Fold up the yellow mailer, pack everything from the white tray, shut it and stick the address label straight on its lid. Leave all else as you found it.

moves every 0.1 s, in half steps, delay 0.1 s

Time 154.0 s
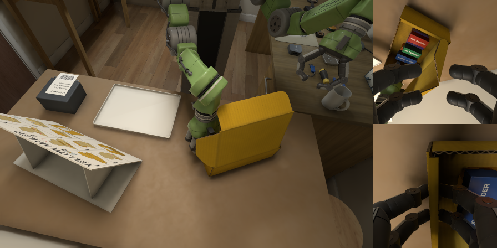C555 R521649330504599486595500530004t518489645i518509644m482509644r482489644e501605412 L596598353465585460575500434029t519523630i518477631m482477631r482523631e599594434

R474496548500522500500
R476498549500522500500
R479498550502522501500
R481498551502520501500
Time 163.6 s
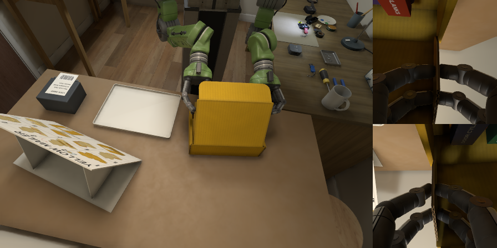C555 R515626350495536407600498494000t518493646i518506646m482508646r482495645e482626475 L572627346503536407600502504000t519508630i518494630m482492631r482507631e595628477

R501542523458496501500 L504538520456504498500m500517488
R501536517466496501500m500474485 L501532515465504499500
R501524511479496501500 L499524510479504499500
hold
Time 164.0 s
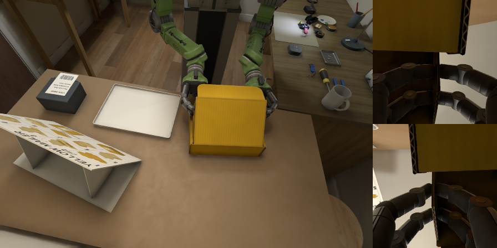C555 R515633354498509400600499498000t518493646i518506646m482507646r482494646e477625483 L572633350501509400600501501000t519508630i518494630m482493631r482507631e598626485

Rm500476487
hold
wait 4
R497500501
hold
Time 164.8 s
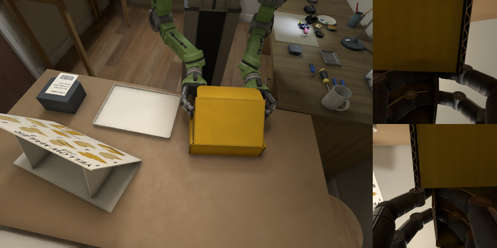C555 R515634354499507400600499499000t518493646i518506646m482507646r482494646e477624483 L572634350500507400600501500000t519508630i518494630m482493631r482507631e598626485

hold
Lt500494496i500511493m500513491r500488492
Lt500498499i500504498m500505498r500495498
Lt500501500i500499500m500499500r500501500
Lt500501500
Lt500502500i500498500m500498500r500502500
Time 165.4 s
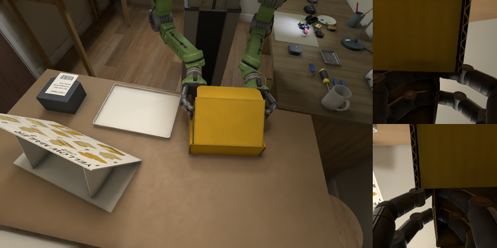C555 R515634354499507400600499498000t518493646i518506646m482507646r482494646e477624483 L572634350500507400600501500001t519510630i518493630m482492631r482509632e598626485

Lt500502500i500497500m500498500r500502500
Lt500506500i500492500m500493499r500507499
Lt500508500i500490500m500490499r500509499
Lt500505500m500492499
